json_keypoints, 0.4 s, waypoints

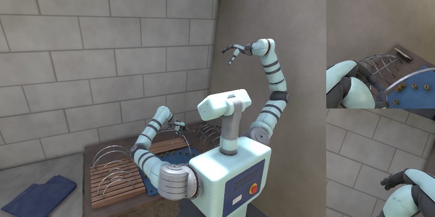R 378 -354 687, 62 35 -70, 78 -29 55, 81, tips 13 -10 103, 18 89 104, 3 90 105. L 431 -97 217, -15 -7 -99, 16 98 -10, 0, tips 14 -33 90, 16 -43 91, 5 -38 53. Base. Camera -331 513 827, 78 -48 -40, -53 -85 0
{"right": {"points": [303.4, -395.4, 770.9, 338.8, -339.3, 659.0, 417.5, -368.0, 714.6], "thumb": [12.6, -10.3, 103.3], "index": [17.8, 89.0, 104.3], "middle": [3.4, 89.7, 105.3]}, "left": {"points": [448.8, -88.2, 335.5, 432.5, -87.2, 216.2, 429.4, -106.9, 218.1], "thumb": [14.3, -33.1, 89.6], "index": [15.9, -43.5, 91.3], "middle": [5.2, -37.7, 52.7]}, "base": [0.0, 0.0, 0.000]}

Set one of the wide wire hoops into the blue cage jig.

{"right": {"points": [303.1, -393.5, 771.4, 338.7, -338.3, 659.1, 417.3, -366.5, 715.2]}, "left": {"points": [447.0, -94.5, 287.4, 431.9, -93.6, 167.9, 427.9, -113.1, 169.9], "thumb": [17.7, -50.5, 77.9], "index": [20.2, -27.6, 78.3], "middle": [5.2, -37.3, 53.3]}, "base": [0.2, -0.5, 0.000]}
